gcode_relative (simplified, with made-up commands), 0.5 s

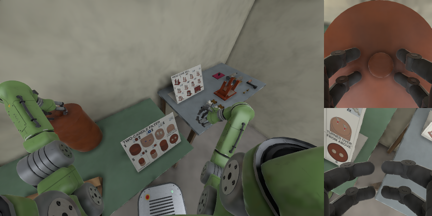R 467 -323 295, 50 39 -77, 77 -60 20, 7, tips 18 -11 131, 18 12 131, -18 11 131, -18 -11 131. L 590 523 373, 35 17 -92, 45 -90 0, 47, tips 19 31 147, 18 -31 147, -18 -31 146, -18 31 146. Base. Head -10 50. Camera 109 -13 876, 63 -11 -77, -17 -98 0

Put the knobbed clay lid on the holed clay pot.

T1 G91 G1 X0.0 Y0.0 Z0.0 A0.0 B0.0 C0.0 S7.0
T2 G91 G1 X-0.8 Y2.7 Z33.8 A0.0 B0.0 C0.0 S46.7
